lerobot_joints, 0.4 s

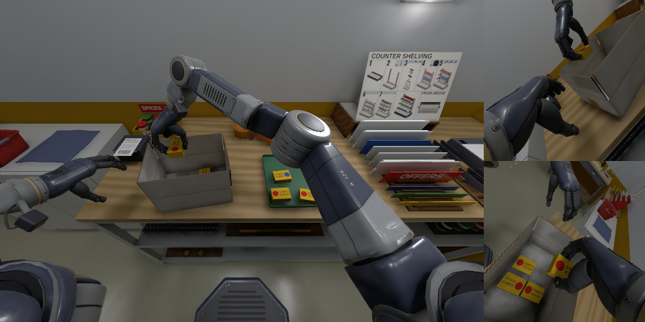R joints -22 96 -75 30 103 -81 -47, 499 221 207, 1 -9 -100, -16 98 -9, 43, tips 15 18 124, 24 76 125, 7 76 125, -10 42 56, -22 41 51. L joints 103 45 -51 117 85 -84 -27, 382 382 177, 35 -13 -93, -87 32 -38, 84, tips 15 3 125, 21 -96 125, 4 -96 126, -13 -97 122, -28 -97 106. Torso joints 556. Base. Head 0 47. Camera 112 4 567, 67 0 -74, 0 -100 0
{"right_j1.pos": -22.1, "right_j2.pos": 96.3, "right_j3.pos": -75.0, "right_j4.pos": 30.2, "right_j5.pos": 103.5, "right_j6.pos": -80.8, "right_j7.pos": -46.6, "right_grip.pos": 45, "right_thumb_x.pos": 15.3, "right_thumb_y.pos": 17.7, "right_thumb_z.pos": 124.1, "right_index_x.pos": 24.0, "right_index_y.pos": 75.8, "right_index_z.pos": 125.2, "right_middle_x.pos": 6.7, "right_middle_y.pos": 75.7, "right_middle_z.pos": 125.3, "right_ring_x.pos": -10.0, "right_ring_y.pos": 42.1, "right_ring_z.pos": 56.3, "right_little_x.pos": -21.7, "right_little_y.pos": 41.2, "right_little_z.pos": 50.8, "left_j1.pos": 103.3, "left_j2.pos": 44.8, "left_j3.pos": -51.3, "left_j4.pos": 116.8, "left_j5.pos": 85.1, "left_j6.pos": -84.3, "left_j7.pos": -26.8, "left_grip.pos": 87, "left_thumb_x.pos": 14.9, "left_thumb_y.pos": 2.6, "left_thumb_z.pos": 124.5, "left_index_x.pos": 21.1, "left_index_y.pos": -95.9, "left_index_z.pos": 125.2, "left_middle_x.pos": 4.2, "left_middle_y.pos": -96.0, "left_middle_z.pos": 125.5, "left_ring_x.pos": -12.5, "left_ring_y.pos": -96.6, "left_ring_z.pos": 122.0, "left_little_x.pos": -27.6, "left_little_y.pos": -96.9, "left_little_z.pos": 106.2, "t1.pos": 556.3, "forward.pos": 0.0, "left.pos": 0.0, "turn_left.pos": 0.0, "pan.pos": 0.0, "tilt.pos": 47.5}

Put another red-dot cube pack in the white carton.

{"right_j1.pos": -21.0, "right_j2.pos": 86.4, "right_j3.pos": -78.5, "right_j4.pos": 33.4, "right_j5.pos": 102.4, "right_j6.pos": -71.2, "right_j7.pos": -49.5, "right_grip.pos": 29, "right_thumb_x.pos": 16.2, "right_thumb_y.pos": 28.9, "right_thumb_z.pos": 122.3, "right_index_x.pos": 22.9, "right_index_y.pos": 69.8, "right_index_z.pos": 124.5, "right_middle_x.pos": 6.4, "right_middle_y.pos": 69.6, "right_middle_z.pos": 123.3, "right_ring_x.pos": -10.4, "right_ring_y.pos": 41.5, "right_ring_z.pos": 56.9, "right_little_x.pos": -21.3, "right_little_y.pos": 41.3, "right_little_z.pos": 50.8, "left_j1.pos": 103.3, "left_j2.pos": 44.7, "left_j3.pos": -51.4, "left_j4.pos": 116.7, "left_j5.pos": 85.1, "left_j6.pos": -84.3, "left_j7.pos": -27.0, "left_grip.pos": 87, "left_thumb_x.pos": 15.0, "left_thumb_y.pos": 2.2, "left_thumb_z.pos": 124.5, "left_index_x.pos": 21.0, "left_index_y.pos": -95.3, "left_index_z.pos": 125.1, "left_middle_x.pos": 4.3, "left_middle_y.pos": -95.8, "left_middle_z.pos": 125.3, "left_ring_x.pos": -12.5, "left_ring_y.pos": -96.2, "left_ring_z.pos": 121.9, "left_little_x.pos": -27.4, "left_little_y.pos": -96.7, "left_little_z.pos": 106.6, "t1.pos": 557.0, "forward.pos": 0.0, "left.pos": 0.0, "turn_left.pos": 0.0, "pan.pos": 0.1, "tilt.pos": 47.5}
